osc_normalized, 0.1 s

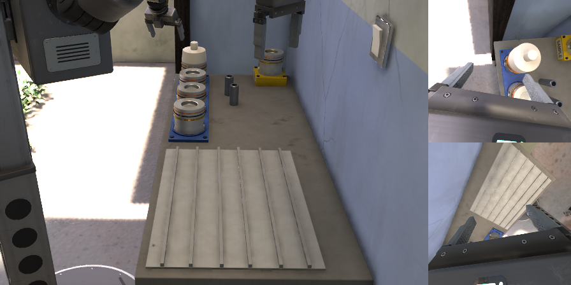R 420 -402 408, 0 0 -100, -97 -26 0, 110. L 571 447 207, 38 33 -87, 65 -76 0, 109. Base. Camera -204 -1163 700, 46 75 -47, 86 -52 2

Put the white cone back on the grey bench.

[0.000, 0.000, 0.000, 0.000, 0.000, 0.000, -1.00, 0.000, 0.000, 0.000, 0.000, 0.000, 0.000, -0.99, 0.144, 0.000, -0.007]
